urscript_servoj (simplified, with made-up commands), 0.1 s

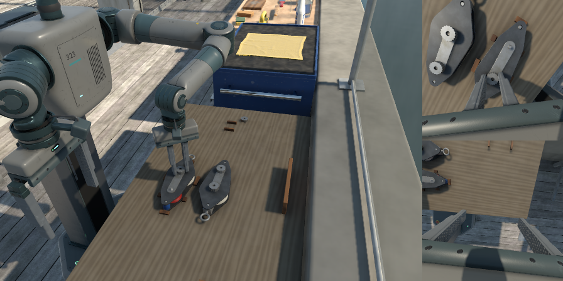R joints -2 116 7 123 -66 80 -147, 409 -470 263, 0 0 -100, 0 -100 0, 128. L joints 88 4 -99 105 -94 82 -130, 465 -97 49, 0 0 -100, -78 -62 0, 28. Torso joints 715. Base. Camera 833 -784 739, -28 75 -60, 95 32 -4
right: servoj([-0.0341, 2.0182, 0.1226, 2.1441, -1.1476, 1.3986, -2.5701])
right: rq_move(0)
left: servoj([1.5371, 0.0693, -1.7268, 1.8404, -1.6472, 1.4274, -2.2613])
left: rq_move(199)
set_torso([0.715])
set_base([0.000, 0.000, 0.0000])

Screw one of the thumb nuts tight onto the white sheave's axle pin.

left: servoj([1.5492, 0.0651, -1.7397, 1.8381, -1.6384, 1.4143, -2.8534])
left: rq_move(255)
set_base([0.000, 0.000, -0.0004])
